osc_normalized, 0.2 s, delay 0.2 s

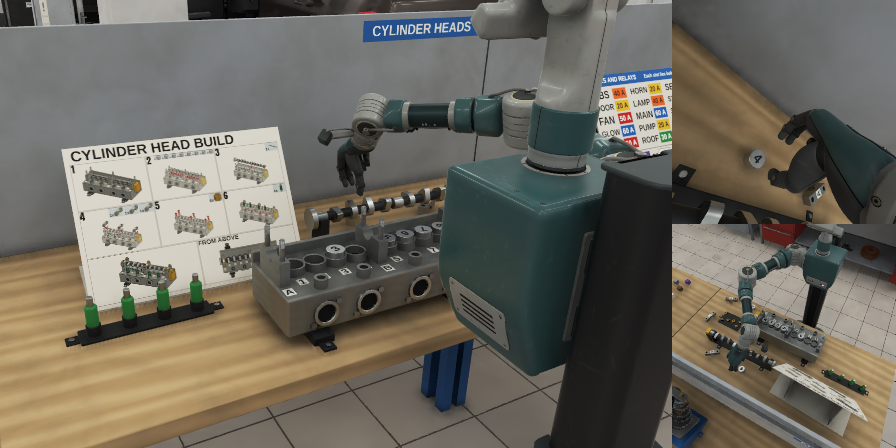R 747 -133 98, -1 -16 -99, 100 -9 0, 46, tips 15 16 124, 24 77 125, 6 77 125, -10 40 66, -22 39 59. Base. Camera -462 587 640, 79 -44 -42, -48 -88 3

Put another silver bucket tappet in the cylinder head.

[0.000, 0.000, 0.000, 0.000, 0.000, 0.000, 0.04, 0.000, 0.000, 0.000, 0.000, 0.000, 0.000, 0.000, 0.000, 0.000, 0.000, 0.000, 0.000, 0.000, 0.000, 0.000, 0.000, 0.000, 0.000]
